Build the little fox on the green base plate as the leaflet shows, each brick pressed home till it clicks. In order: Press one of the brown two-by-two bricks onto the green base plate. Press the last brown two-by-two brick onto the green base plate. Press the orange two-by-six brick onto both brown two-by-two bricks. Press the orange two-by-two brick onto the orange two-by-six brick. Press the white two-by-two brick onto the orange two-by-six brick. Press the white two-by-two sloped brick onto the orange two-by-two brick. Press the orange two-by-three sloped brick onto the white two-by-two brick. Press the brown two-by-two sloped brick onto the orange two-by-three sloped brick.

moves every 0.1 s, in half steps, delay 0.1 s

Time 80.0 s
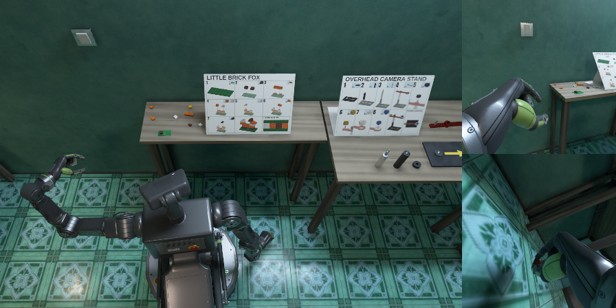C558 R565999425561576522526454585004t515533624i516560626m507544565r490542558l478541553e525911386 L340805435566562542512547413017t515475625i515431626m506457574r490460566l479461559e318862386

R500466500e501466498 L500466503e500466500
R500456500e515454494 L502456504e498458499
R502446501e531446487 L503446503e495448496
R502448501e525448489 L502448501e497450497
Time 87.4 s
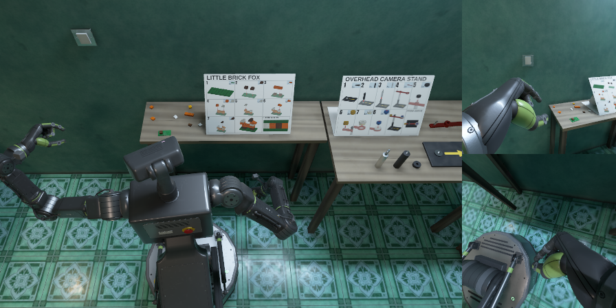C558 R523908436443559443487563577000t515539624i517553626m506544574r490540566l479539560e559836376 L341753435566562542511547413017t515475625i515431626m506457574r490460566l479461559e318809386

R500498503t500508497i501492497m500500497r500500497l500500497
Rt500504498i501495498
Ri501495499m500500497r500500497l501500497
Rm500500497r500501498
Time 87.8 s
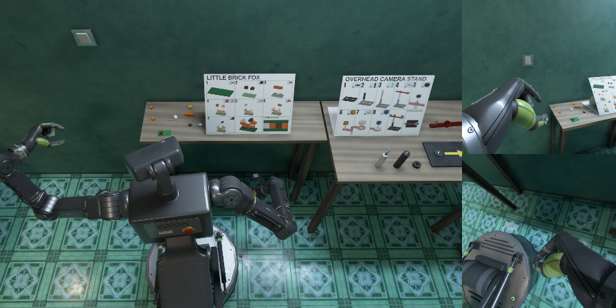C558 R523907436443558442487563577000t515541624i517552625m506544572r490540564l478540557e559836376 L341753435566562542511547413017t515475625i515431626m506457574r490460566l479461559e318809386

Rm500500497r500501498l500501498
R503498503505496494500t500503500i500497499m500500499l500500499
R506492505517490486500t500495500i499506500m500500502r500500502l500500501
R511488506524486481500t500488500i498515501m500500505r500500502l500500503
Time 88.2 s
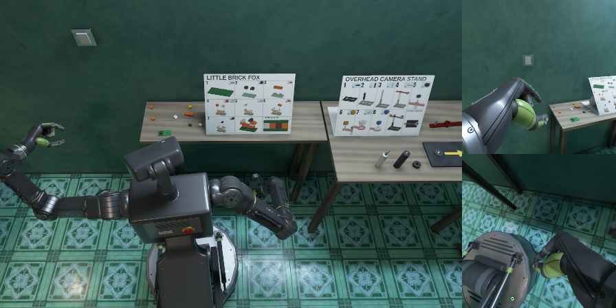C558 R523907437446562443487561578000t514539625i517551625m506543569r490541561l479540555e559834374 L341753435566562542511547413017t515475625i515431626m506457574r490460566l479461559e318809386

R511488506525484476500t501486500i499514500m500500505r500500502
R509488508526486475500i499513499r500500502l500500502
R509488508526488475500t500495500r500500502
R511488506526488475500r500500502
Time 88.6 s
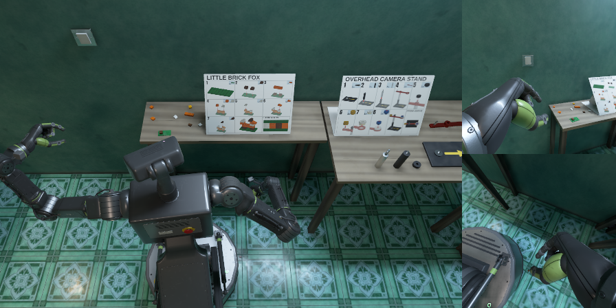C558 R526905438464580452488547588014t515526625i515566626m506544574r490541564l478540558e561830369 L341753435566562542511547413017t515475625i515431626m506457574r490460566l479461559e318809386

R509488505525488474500l500499501
R509490505526490472500
R511490506526492472500
R509490505526494472500
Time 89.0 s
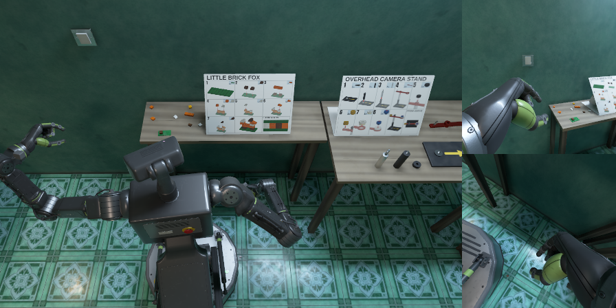C558 R529904440482592465489534594016t515525624i515568626m506544574r490541566l478539559e561829365 L341753435566562542511547413017t515475625i515431626m506457574r490460566l479461559e318809386

R509490505526494472500l501500500
R507492504519496477500
hold
R500500503503500497500
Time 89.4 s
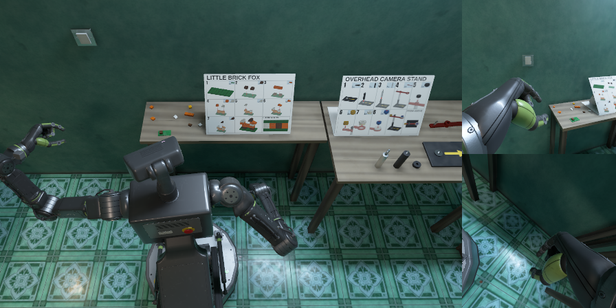C558 R531902441503598482491518598016t515525624i515568626m506544574r490541566l479539559e555830356 L340753435566562542512547413017t515475625i515431626m506457574r490460566l479461559e318809386

hold
hold
R502500501 B498503496
B494513483
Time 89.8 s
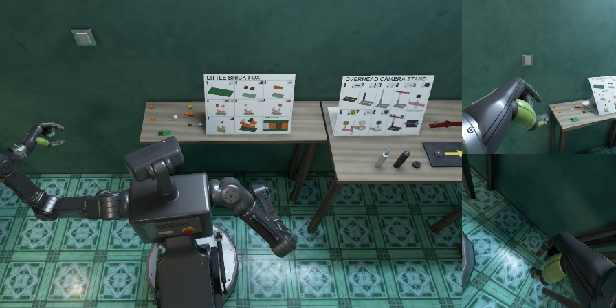C558 R531902441503598483491517598016t515525624i515568626m506544574r490541566l479539559e555830356 L340753435566562542512547413017t515475625i515431626m506457574r490460566l479461559e318809386

B488526465
B482539449
B479547439
B478551435
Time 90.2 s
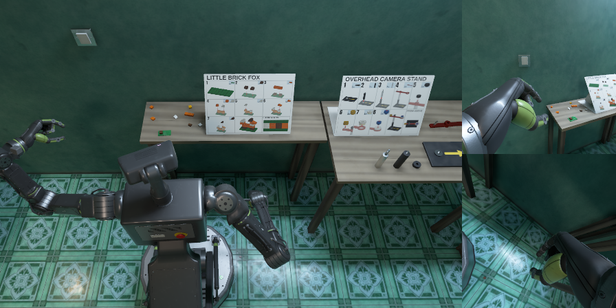C558 R527902424501598482502518598016t515525624i515568626m506544574r490541566l479539559e537830333 L337753440570563535501547412017t515475625i515431626m506457574r490460566l479461559e307810395

B479549436
B481543444
B485534455
B490520473
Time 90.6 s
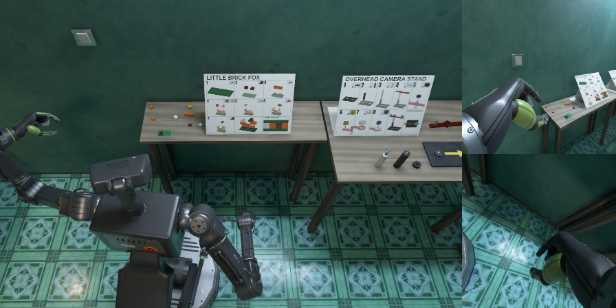C558 R517902401498598483518517597016t515525624i515568626m506544574r490541566l479539559e516830313 L331753447575562523487547413017t515475625i515431626m506457574r490460566l479461559e297809406

hold
hold
hold
hold
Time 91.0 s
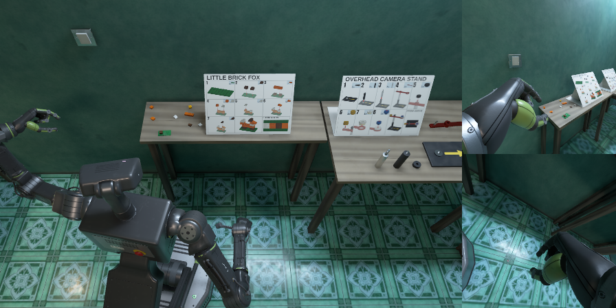C558 R514902394497598483523517596016t515525624i515568626m506544574r490541566l479539559e509830306 L331753449576563519483547413017t515475625i515431626m506457574r490460566l479461559e293809410

hold
hold
hold
hold
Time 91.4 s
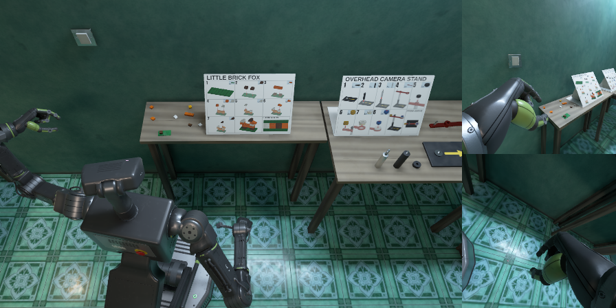C558 R514902394498598483523517596016t515525624i515568626m506544574r490541566l479539559e509830306 L330753449576562519483547414017t515475625i515431626m506457574r490460566l479461559e294809410

hold
R502504501 L502502501
R502512501e500512500 L502510501e500512500
R500522500e498524499 L502522501e500522500
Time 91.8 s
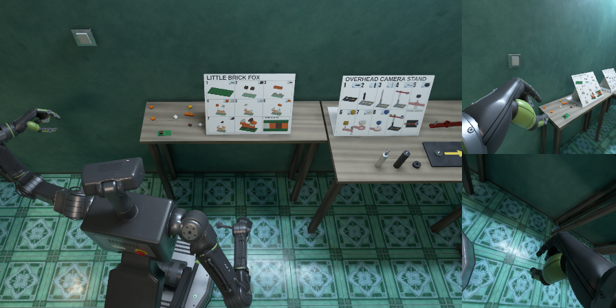C558 R514902394497598483523517596016t515525624i515568626m506544574r490541566l479539559e509830306 L331753449576562519483547413017t515475625i515431626m506457574r490460566l479461559e294810410

R500532500e500534497 L502532501e498534499
R500540500e500540500 L502540501e500540500
R502550501e499546502 L503550503e504550501
R502552501e499546502 L503552503e506552502
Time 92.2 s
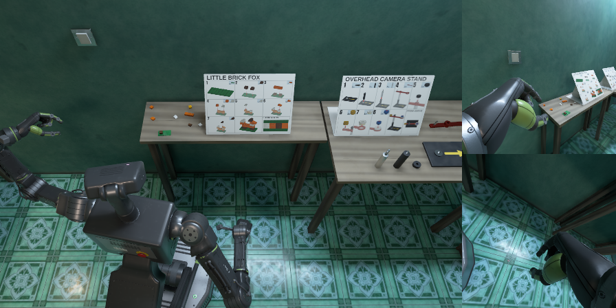C558 R514909394497598483523518596016t515525624i515568626m506544574r490541566l479539559e508837306 L331760449576562519483547414017t515475625i515431626m506457574r490460566l479461559e294817410

R502546501e500544500 L500544503e502546501
R500544500e498544499 L500542503e500544500
R500544500e498544499 L502542501e500544500
R500544500e500542500 L503544503e500544500
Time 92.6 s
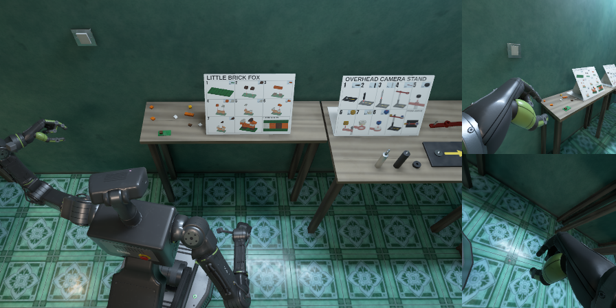C558 R514920394497598483523517596016t515525624i515568626m506544574r490541566l479539559e508847307 L331771449576562519483547414017t515475625i515431626m506457574r490460566l479461559e295827410

R502540501e500540500 L503540503e498540499
R502540501e500540500 L502540501e500542500
R502538501e500540500 L502538501e500540500
R500542500e500542500 L502540501e500542500
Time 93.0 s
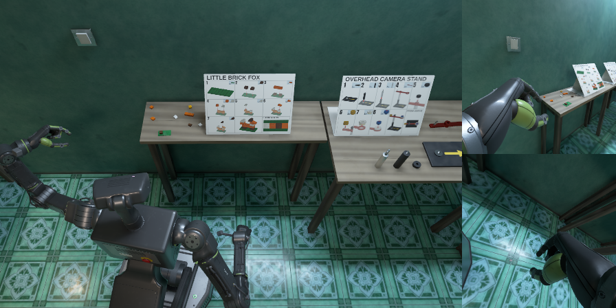C558 R514929394497598483523518596016t515525624i515568626m506544574r490541566l479539559e508856307 L331780449576562519483547413017t515475625i515431626m506457574r490460566l479461559e295836410

R500542500e500542500 L502540501e498542499
R500544500e500544500 L502542501e500544500
R502540501e500542500 L502540501e498542499
R500538503e500540500 L502538501e498540499
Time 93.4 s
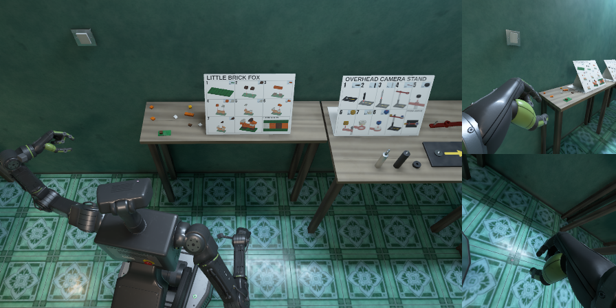C558 R514938394497598483523518596016t515525624i515568626m506544574r490541566l479539559e508865306 L331789449576562519483547414017t515475625i515431626m506457574r490460566l479461559e295846410

R499540502e500540500 L502540501e500540500
R500540500e498540499 L500540503e500540500
R500538500e498540499 L502538504e500538500
R500538500e500538500 L503538503e500538500
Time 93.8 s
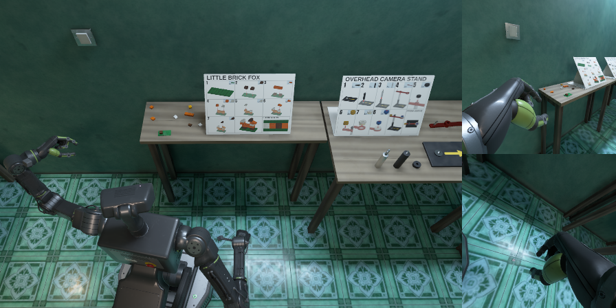C558 R514948394498598483523517596016t515525624i515568626m506544574r490541566l479539559e508876306 L331799449576562519483547413017t515475625i515431626m506457574r490460566l479461559e295856410

R500536500e501538498 L502534501e498536499
R502528501e503534497 L502526501e493528496
R502516501e503522497 L502514501e494516498
hold
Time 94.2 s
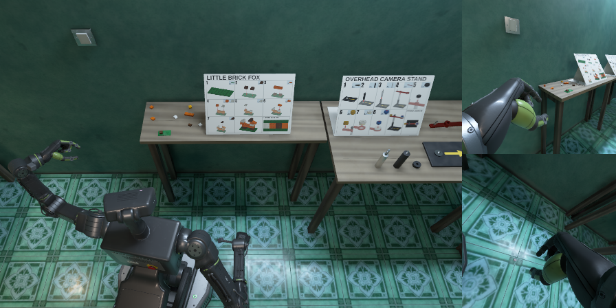C558 R514954394497598483523517596016t515525624i515568626m506544574r490541566l479539559e508882306 L331805449576562519483547413017t515475625i515431626m506457574r490460566l479461559e294862410

hold
hold
hold
hold
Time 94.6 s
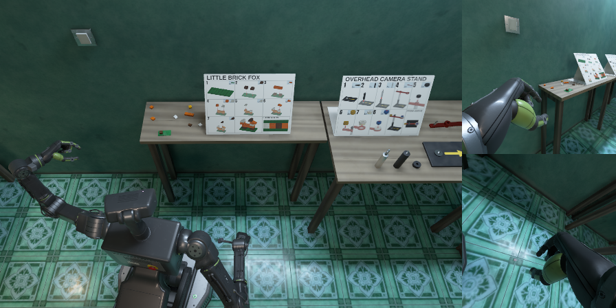C558 R514955394497598483522518596016t515525624i515568626m506544574r490541566l479539559e509883306 L331806449576562519483547413017t515475625i515431626m506457574r490460566l479461559e294862410

R503526500503506503500
R506552499506514505500 L502500501
R507564501508518506500
R507562501508518506500
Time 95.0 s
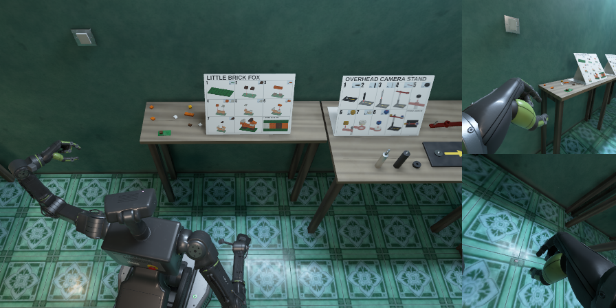C558 R514962395494599486528515595016t515525624i515568626m506544574r490541566l479539559e506886306 L331806449576562519483547413017t515475625i515431626m506457574r490460566l479461559e294862410

R507564501508518506500
R506564499509518505500
R507564501509518505500
R507564501509518505500
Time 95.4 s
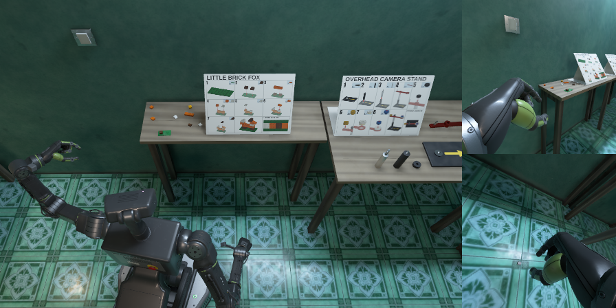C558 R516975395488599493540511591016t515525624i515568626m506544574r490541566l479539559e499892309 L331806449576562519483547413017t515475625i515431626m506457574r490460566l479461559e294862410

R507564501509518505500
R506562499507518504500
R507560501507516504500
R507560501509516502500
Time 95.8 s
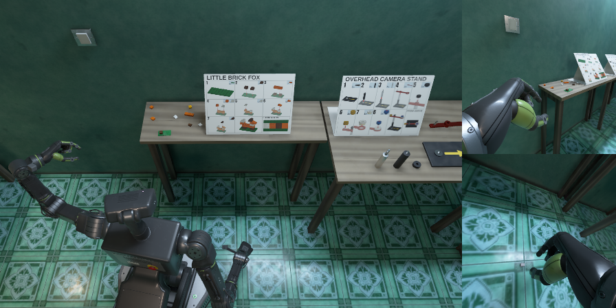C558 R517989395484599501552508585016t515525624i515568626m506544574r490541566l479539559e493898313 L331806449576562519483547413017t515475625i515431626m506457574r490460566l479461559e294862410

R506558499509516502500
R504556498507514504500
R506554499507512504500
R506552499507512501500
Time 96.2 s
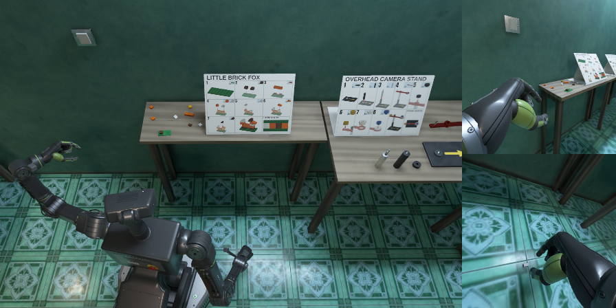C558 R518999396482598510561503579016t515525624i515568626m506544574r490541566l479539559e491903321 L331806449576562519483547413017t515475625i515431626m506457574r490460566l479461559e294862410

R503548500507512501500
R503546500504510501500
R506542499504508501500
R503538500504506501500
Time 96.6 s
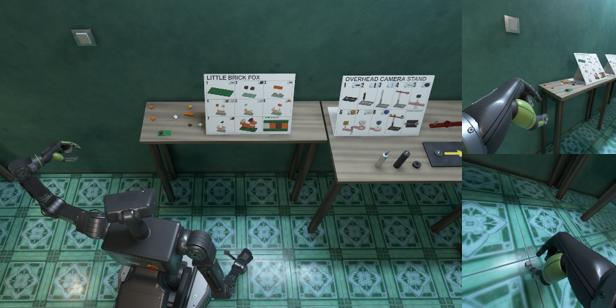C558 R519999396482597516567500574016t515525624i515568626m506544574r490541566l479539559e493906329 L331806449576562519483547413017t515475625i515431626m506457574r490460566l479461559e294862410

R501522498
hold
R500500500
hold
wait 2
